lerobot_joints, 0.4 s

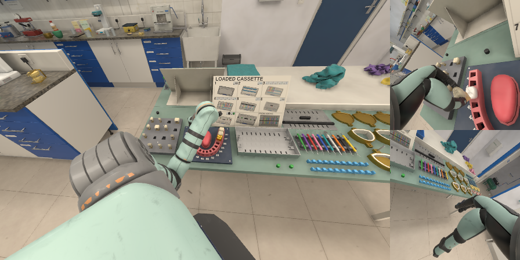R joints 36 -13 18 131 59 -164 56, 439 -224 1041, 0 0 -100, 100 0 0, 81, tips 13 -10 103, 18 89 104, 3 90 105. L joints 13 11 21 116 33 -152 124, 356 460 906, 1 0 -100, 7 -100 0, 11, tips 12 -22 104, 13 -54 106, 6 -37 53. Torso joints 301. Base. Head 52 45. Camera 78 65 1429, 39 55 -74, 78 -62 -5
{"right_j1.pos": 35.6, "right_j2.pos": -12.6, "right_j3.pos": 18.1, "right_j4.pos": 130.6, "right_j5.pos": 58.7, "right_j6.pos": -164.1, "right_j7.pos": 56.4, "right_grip.pos": 100, "right_thumb_x.pos": 12.6, "right_thumb_y.pos": -10.3, "right_thumb_z.pos": 103.3, "right_index_x.pos": 17.8, "right_index_y.pos": 89.0, "right_index_z.pos": 104.3, "right_middle_x.pos": 3.4, "right_middle_y.pos": 89.6, "right_middle_z.pos": 105.3, "left_j1.pos": 13.1, "left_j2.pos": 11.2, "left_j3.pos": 20.6, "left_j4.pos": 115.8, "left_j5.pos": 32.7, "left_j6.pos": -152.4, "left_j7.pos": 124.0, "left_grip.pos": 14, "left_thumb_x.pos": 12.5, "left_thumb_y.pos": -22.1, "left_thumb_z.pos": 104.3, "left_index_x.pos": 13.4, "left_index_y.pos": -53.9, "left_index_z.pos": 105.6, "left_middle_x.pos": 5.6, "left_middle_y.pos": -37.4, "left_middle_z.pos": 52.6, "t1.pos": 300.9, "forward.pos": 0.0, "left.pos": 0.0, "turn_left.pos": 0.0, "pan.pos": 51.5, "tilt.pos": 44.9}

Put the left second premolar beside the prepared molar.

{"right_j1.pos": 35.8, "right_j2.pos": -12.9, "right_j3.pos": 18.3, "right_j4.pos": 130.8, "right_j5.pos": 58.7, "right_j6.pos": -164.5, "right_j7.pos": 56.3, "right_grip.pos": 100, "right_thumb_x.pos": 12.6, "right_thumb_y.pos": -10.3, "right_thumb_z.pos": 103.3, "right_index_x.pos": 17.8, "right_index_y.pos": 89.0, "right_index_z.pos": 104.3, "right_middle_x.pos": 3.4, "right_middle_y.pos": 89.6, "right_middle_z.pos": 105.3, "left_j1.pos": 29.4, "left_j2.pos": -2.0, "left_j3.pos": 21.6, "left_j4.pos": 99.7, "left_j5.pos": 18.0, "left_j6.pos": -160.3, "left_j7.pos": 143.1, "left_grip.pos": 0, "left_thumb_x.pos": 15.5, "left_thumb_y.pos": -36.1, "left_thumb_z.pos": 100.3, "left_index_x.pos": 15.2, "left_index_y.pos": -40.0, "left_index_z.pos": 101.3, "left_middle_x.pos": 5.6, "left_middle_y.pos": -37.5, "left_middle_z.pos": 52.6, "t1.pos": 300.5, "forward.pos": 0.0, "left.pos": -0.3, "turn_left.pos": 0.0, "pan.pos": 51.5, "tilt.pos": 44.9}
